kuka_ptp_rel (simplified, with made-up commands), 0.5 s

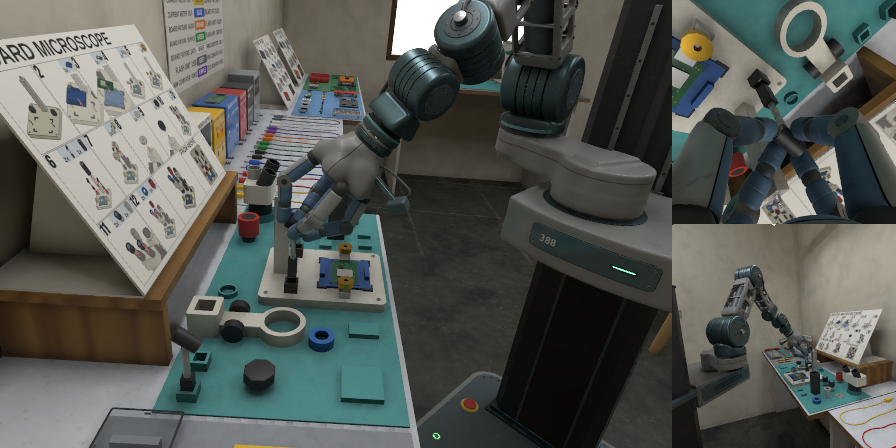R joints 109 -114 27 115 28 12 38, 467 -270 914, 41 -42 -81, 58 -56 59, 25, tips 0 -21 157, 22 0 157, 0 22 157, -10 0 157. Torso joints 595. Base. Camera 868 204 1215, -64 -63 -43, -72 69 7

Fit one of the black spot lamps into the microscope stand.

PTP_REL {A1 -0.38, A2 0.04, A3 1.77, A4 0.24, A5 0.30, A6 -1.71, A7 0.98}
GRIP(10.3)
